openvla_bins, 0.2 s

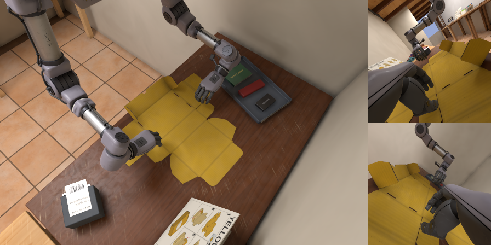R -147 84 986, 15 26 95, 69 -72 9, 30, tips 15 24 124, 22 69 126, 5 69 125, -13 70 121, -33 70 109. L 81 -124 1116, -26 63 73, 61 -47 63, 30, tips 15 -24 124, 22 -70 125, 5 -69 125, -13 -69 121, -33 -70 110. Base. Camera 1769, 5 -48 -87

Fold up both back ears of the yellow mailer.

132 153 122 133 136 125 80 128 128 128 128 128 128 128 128 128 128 128 128 128 128 128 153 135 134 116 124 128 81 128 128 128 128 128 128 128 128 128 128 128 128 128 128 128 128 128 128
